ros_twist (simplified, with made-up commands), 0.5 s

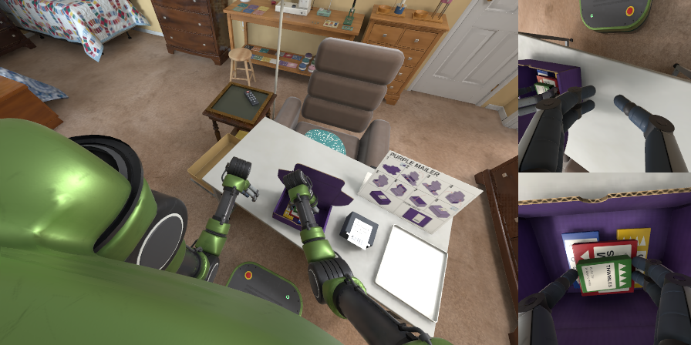R 488 -6 770, 0 0 -100, -2 100 0, 76, tips 0 -47 145, 12 46 147, -12 46 147. L 421 235 827, 5 -41 -91, 6 91 -41, 26, tips 0 22 146, 12 -21 147, -12 -21 146. Base. Camera 96 32 1628, 48 24 -84, 44 -90 0

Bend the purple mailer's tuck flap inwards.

right_twist: {linear: {x: 0.000, y: 0.000, z: 0.027}, angular: {x: 0.01, y: -0.02, z: 0.01}}
right_gripper: {position: 0.079}
right_thumb: {thumb_x: 0.000, thumb_y: -0.001, thumb_z: 0.002}
right_index: {index_x: 0.000, index_y: -0.002, index_z: 0.002}
right_middle: {middle_x: 0.000, middle_y: 0.000, middle_z: 0.000}
left_twist: {linear: {x: 0.000, y: 0.000, z: 0.000}, angular: {x: 0.00, y: 0.00, z: 0.00}}
left_gripper: {position: 0.026}
left_thumb: {thumb_x: 0.000, thumb_y: 0.000, thumb_z: 0.000}
left_index: {index_x: 0.000, index_y: 0.000, index_z: 0.000}
left_middle: {middle_x: 0.000, middle_y: 0.000, middle_z: 0.000}
cmd_vel: {linear: {x: 0.000, y: 0.000}, angular: {z: 0.000}}
